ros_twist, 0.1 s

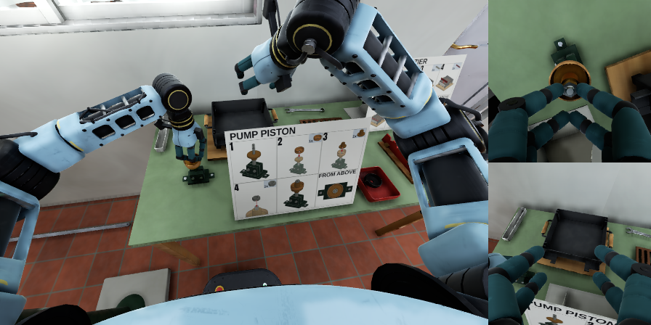R 522 -82 1170, 69 19 -70, 26 -97 0, 57, tips 19 -37 131, 19 37 131, -19 37 131, -19 -37 131. L 495 115 944, 0 0 -100, 93 -37 0, 12, tips 19 14 131, 19 -14 130, -19 -7 128, -19 7 128. Base. Camera 126 -8 1377, 60 -6 -80, -10 -99 0

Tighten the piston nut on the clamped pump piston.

right_twist: {linear: {x: 0.000, y: 0.000, z: 0.000}, angular: {x: 0.00, y: 0.00, z: 0.00}}
right_gripper: {position: 0.058}
right_thumb: {thumb_x: 0.000, thumb_y: 0.000, thumb_z: 0.000}
right_index: {index_x: 0.000, index_y: 0.000, index_z: 0.000}
right_middle: {middle_x: 0.000, middle_y: 0.000, middle_z: 0.000}
right_ring: {ring_x: 0.000, ring_y: 0.000, ring_z: 0.000}
left_twist: {linear: {x: -0.005, y: 0.006, z: 0.000}, angular: {x: 0.00, y: 0.00, z: -0.44}}
left_gripper: {position: 0.000}
left_thumb: {thumb_x: 0.001, thumb_y: 0.032, thumb_z: 0.016}
left_index: {index_x: 0.000, index_y: -0.060, index_z: 0.028}
left_middle: {middle_x: 0.000, middle_y: -0.001, middle_z: 0.010}
left_ring: {ring_x: 0.000, ring_y: 0.008, ring_z: 0.011}
cmd_vel: {linear: {x: 0.000, y: 0.000}, angular: {z: 0.00}}
